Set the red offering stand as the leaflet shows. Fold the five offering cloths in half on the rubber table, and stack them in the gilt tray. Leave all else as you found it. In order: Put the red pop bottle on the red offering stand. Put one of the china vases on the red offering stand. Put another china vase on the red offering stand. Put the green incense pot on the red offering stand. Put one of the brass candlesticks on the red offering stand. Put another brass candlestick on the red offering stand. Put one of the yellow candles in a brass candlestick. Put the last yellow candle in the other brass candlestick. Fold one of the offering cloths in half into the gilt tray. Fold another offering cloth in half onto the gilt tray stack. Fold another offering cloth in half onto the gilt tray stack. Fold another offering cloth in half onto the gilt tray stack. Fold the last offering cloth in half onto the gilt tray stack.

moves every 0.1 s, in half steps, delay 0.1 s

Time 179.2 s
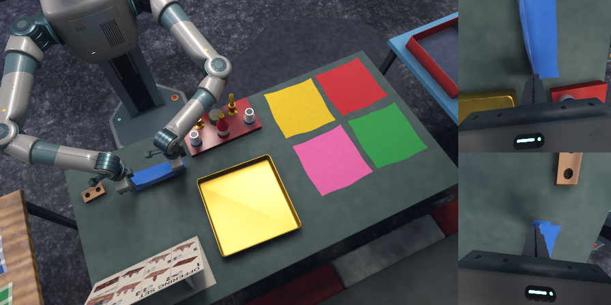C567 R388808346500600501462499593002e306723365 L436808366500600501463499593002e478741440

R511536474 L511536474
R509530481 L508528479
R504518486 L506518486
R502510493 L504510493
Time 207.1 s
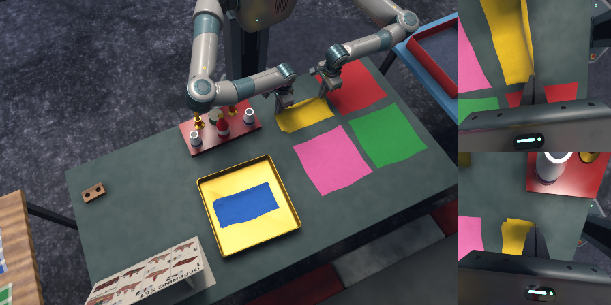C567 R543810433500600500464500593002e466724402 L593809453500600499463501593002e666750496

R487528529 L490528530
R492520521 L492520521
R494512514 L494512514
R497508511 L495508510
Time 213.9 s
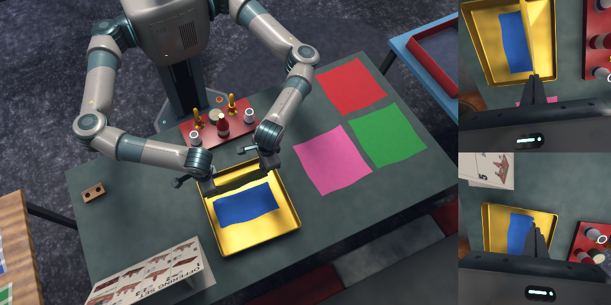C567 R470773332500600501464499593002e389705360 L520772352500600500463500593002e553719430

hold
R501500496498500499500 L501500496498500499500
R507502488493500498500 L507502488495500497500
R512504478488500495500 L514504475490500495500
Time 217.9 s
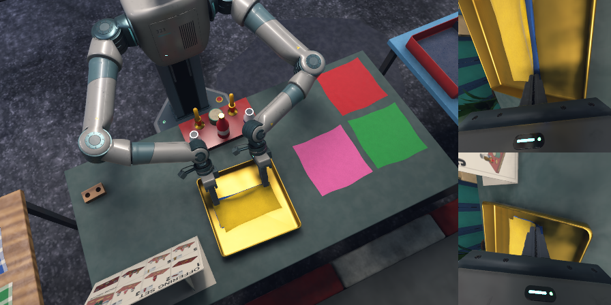C567 R474813329519585451470552580002e381728359 L524813348518585451470553580002e566747446

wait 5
L501498502
R499496502
hold
L501498502
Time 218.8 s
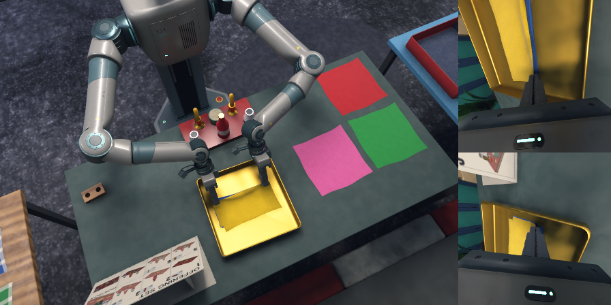C567 R474813330518585451470553579002e381729359 L524813349519585451471553580002e566747447

R501498502
hold
hold
R499498502
R499498502500500500515 L501496502500500500515
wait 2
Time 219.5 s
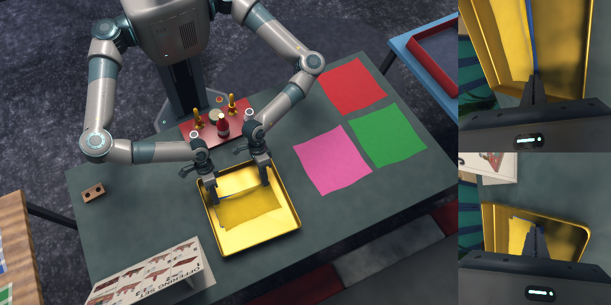C567 R474813330518585451470553579016e381729359 L525813349519585451471553580007e567747447

L498498501
R499494502 L497496503
R498490507 L496490507
R495480512 L495480512
R492470517 L495470518
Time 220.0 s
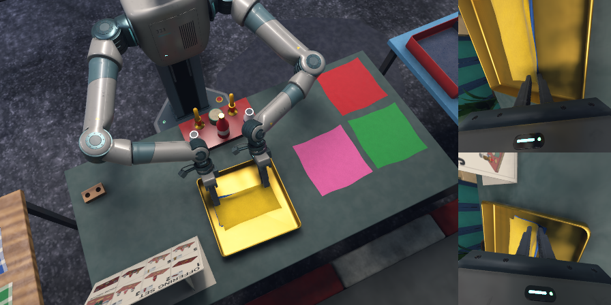C567 R474813330518585451470553580017e381728359 L524813349519585451471553580017e567747447

R490460522e491476498 L492462523
R489452528e491470498 L487454529
R487448533505500503500e491464498 L486448531505498503500
R486448537516498506500e494458500 L485446535515498508500e504482499
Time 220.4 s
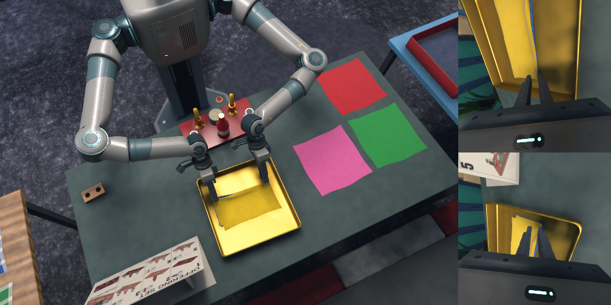C567 R473807333519585450470553579017e379725358 L523807352519585451471553580017e569744448

R484448538526498509500 L484448538526496511500e501454487
R482448539533496513500 L483448540533496513500
R483448540534496515500 L483446540535496513500
R481448541535496515500 L481446541535496515500
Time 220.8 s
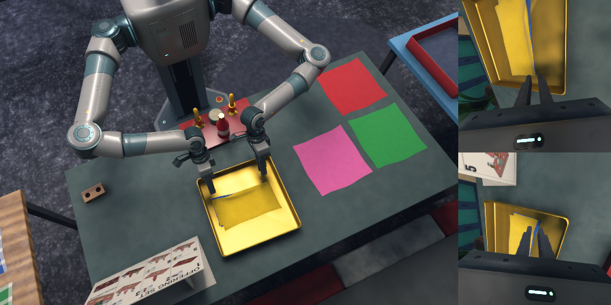C567 R470799339516590459468544584017e378717358 L521799358515590459467544584017e569737446

R481446543535496513500 L481446541534496515500
R481444541535496515500 L481446541534496515500
R482448539533496513500 L480448539533496513500
R483452536531496512500 L481452535531498512500
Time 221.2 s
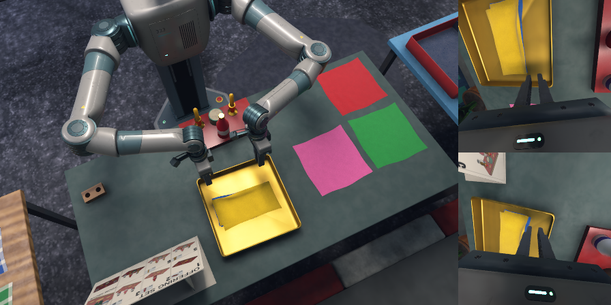C567 R467789346508598482462520590017e377711359 L518789365507598481462520590017e567730443

R487462529524498510500 L486460529524498510500
R490470522517498508500 L490470522519498507500
R494480516510500505500 L494480516512498505500
R496488509505500503500
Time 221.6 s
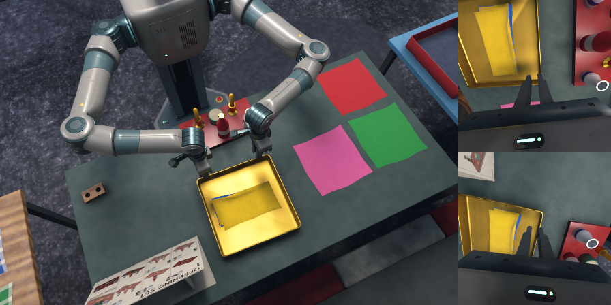C567 R464782351502600497460503591017e379708359 L515782370501600497460503591017e565726440

R497496505502500501500
L499498502
hold
hold
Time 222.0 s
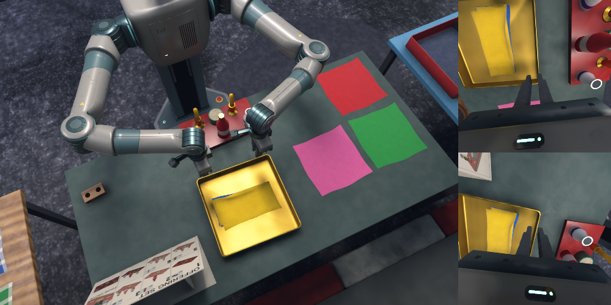C567 R464781352500600500459500591017e379707359 L515781371500600500459500591017e565725440

B500502500
B500506500
B500513500
B500520500
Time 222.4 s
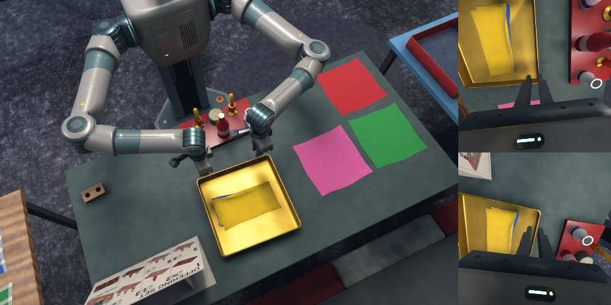C567 R465781353501600500459500591017e380707359 L516781372500600500459500591017e565725440

B500527500
B500533500
B499539500
B499544500
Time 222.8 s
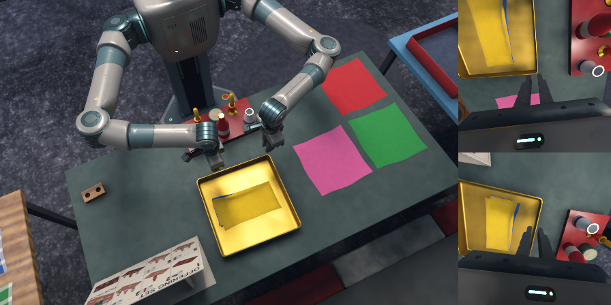C567 R476781358500600500459500591017e390707364 L527781377500600500459500591017e575725444

B499550500
B500555500
B500560500
B500564500
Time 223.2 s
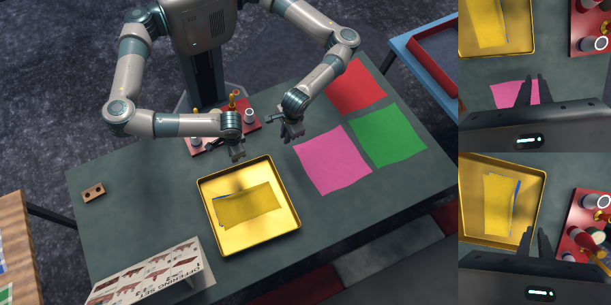C567 R495781367501600500459500591017e408707373 L546781386500600500459500591017e593725453

B499567500
B499570500
B499572500
B500574500
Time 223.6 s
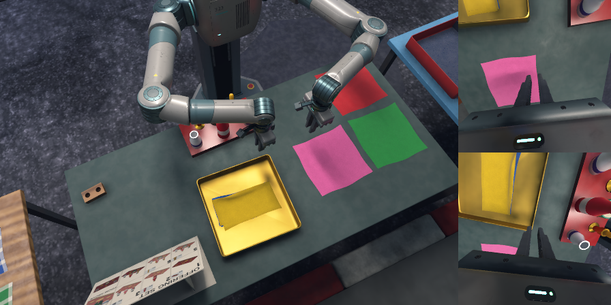C567 R518781378500600500459500591017e433707384 L569781396500600500459500591017e619725465

B499575501
B499575501
B499575500
B500574500
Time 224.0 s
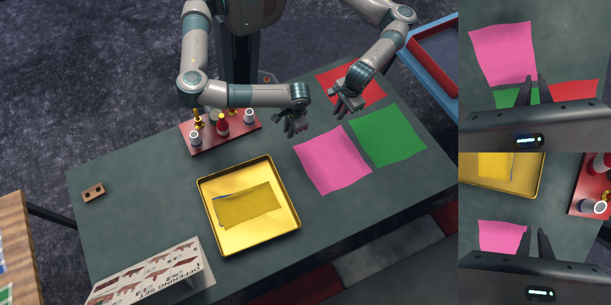C567 R551781393500600500459500591017e462707398 L601781412500600500459500591017e647725478

B500573500
B499571500
B499569500
B499565500
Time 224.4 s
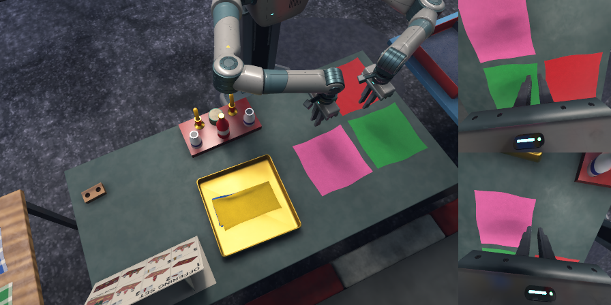C567 R575781404500600500459500591017e490707411 L626781423500600500459500591017e675725491

B500561500
B500556500
B500552500
B499547500
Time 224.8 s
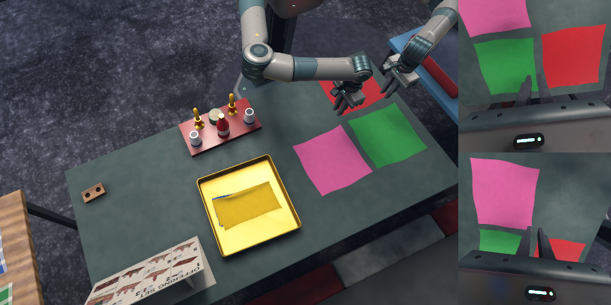C567 R601781416500600500459500591017e514707422 L652781435500600500459500591017e699725502

B499541500
B500535500
B500529500
B500522500
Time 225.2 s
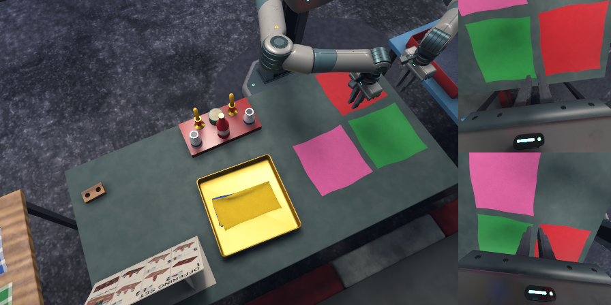C567 R615781423500600500459500591017e530707429 L666781442500600500459500591017e715725510

B500515500
B500508500
hold
hold
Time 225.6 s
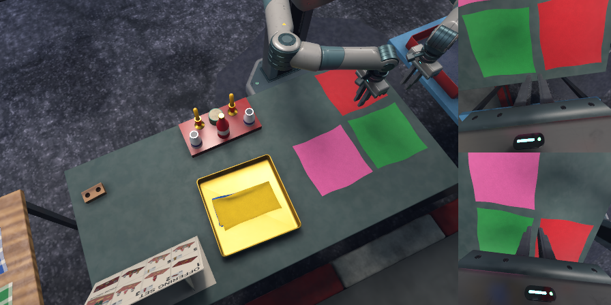C567 R622781426500600500459500591017e536707432 L672781445500600500459500591017e722725513

R493504510500500500523 L493502510500500500523
R492510521 L490510524
R486520539 L485520542
R480528554 L479528556
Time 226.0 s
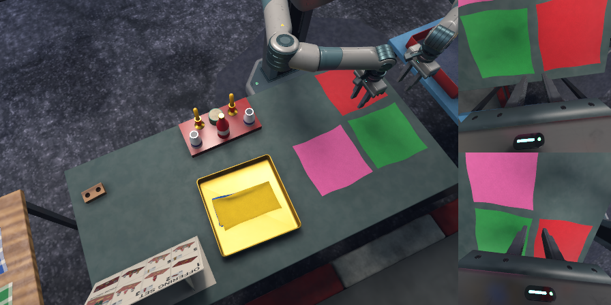C567 R620782427500600500459500591040e536708432 L671782446500600500459500591040e722726513

R470538569 L469538572
R465544581500498500500 L462544584
R464548585 L460548591502498499500
R463548590 L461548595
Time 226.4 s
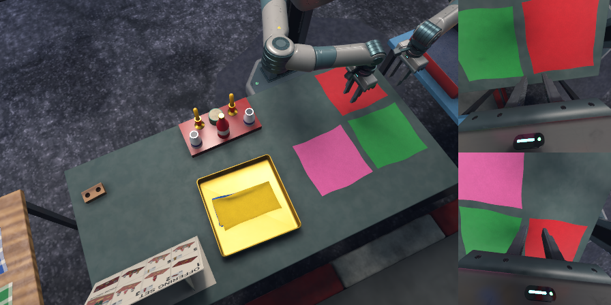C567 R616789439500600499459501591040e532711432 L666789459500600499459501591040e725731518

R463550588e487524499 L461548595
R465552587 L460552593e511536522
R468560578502498499500 L462560584
R473570566 L467570572
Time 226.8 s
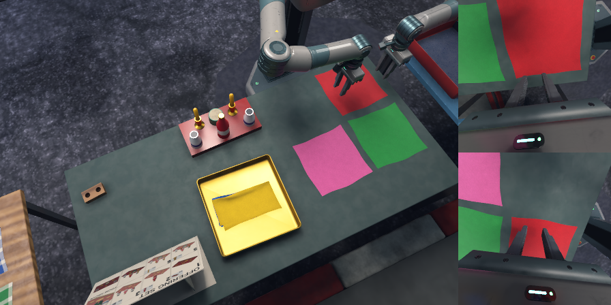C567 R609798454500600499458501591040e529715432 L659798475500600500458500591040e728738522

R482578545 L479578550500498500500
R489574526 L487576529
R497558511 L496562514
R497542505 L498544507
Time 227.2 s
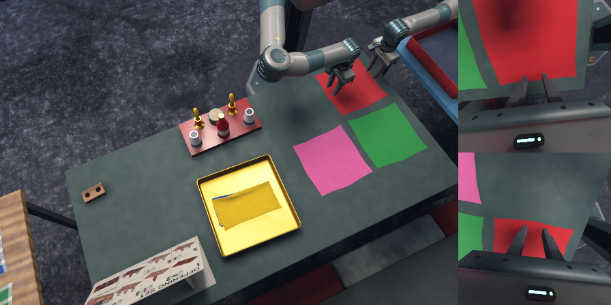C567 R607810461500600500458500591040e529723432 L655810482500600500458500591040e728746525

R499522502 L499524502
hold
hold
hold
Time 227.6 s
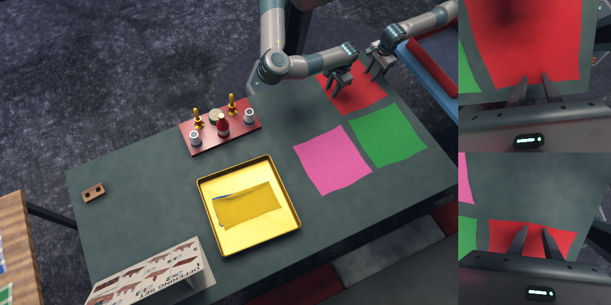C567 R606816461500600500458500591040e530727432 L655816483500600500457500590040e728750526

R500500500
R502504501 L502502501
R502508501 L504508501
R502510501 L504514501
R501512502 L502514501
R501510502 L500510500
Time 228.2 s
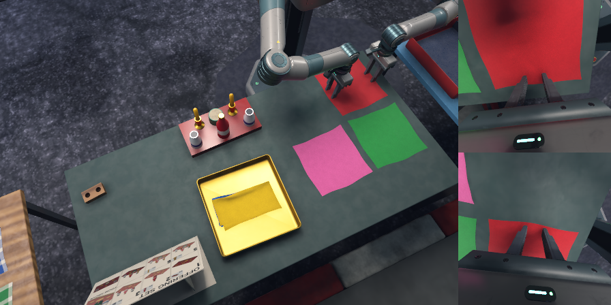C567 R607817461500600500458500591040e530728432 L656817483500600500457500590040e728750527

R499508502 L498506501
R499506502 L498506501
R499506502
L498504501
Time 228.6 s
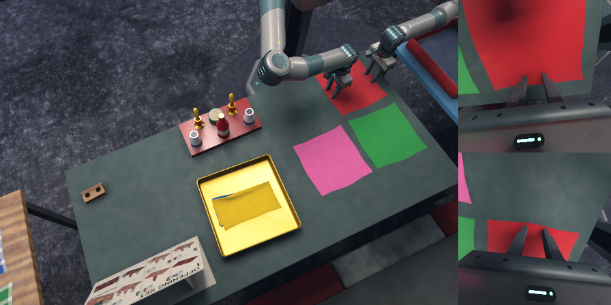C567 R607818461500600500458500591040e530729432 L656818483500600500457500590040e728751527

hold
L498504501500500500500
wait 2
R499504502500500500493 L498504501500500500493
hold
